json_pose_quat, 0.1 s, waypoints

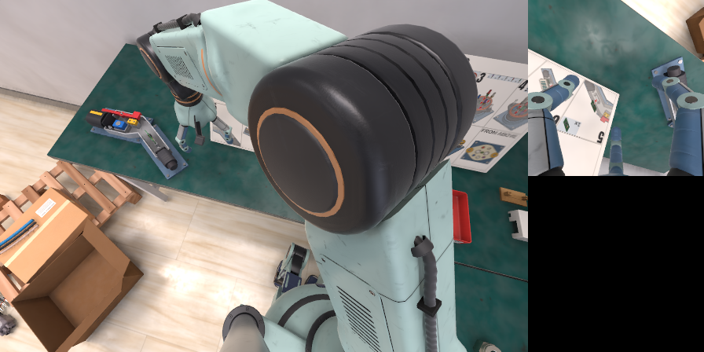R 244 519 137, 0 1 -100, -18 98 1, 114, tips 0 -66 147, 56 33 147, -56 32 147. Base. Camera 27 235 642, 32 16 -93, 45 -90 0
{"arm": {"position": [0.244, 0.519, 0.137], "rotation": [0.002, -0.090, 0.996, 0.006], "gripper": 0.114, "thumb": [0.000, -0.066, 0.147], "index": [0.056, 0.033, 0.147], "middle": [-0.056, 0.032, 0.147]}, "base": [0.000, 0.000, 0.000]}

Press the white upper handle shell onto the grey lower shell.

{"arm": {"position": [0.254, 0.482, 0.137], "rotation": [-0.001, -0.067, 0.998, -0.001], "gripper": 0.118, "thumb": [0.000, -0.068, 0.146], "index": [0.058, 0.034, 0.146], "middle": [-0.058, 0.034, 0.146]}}
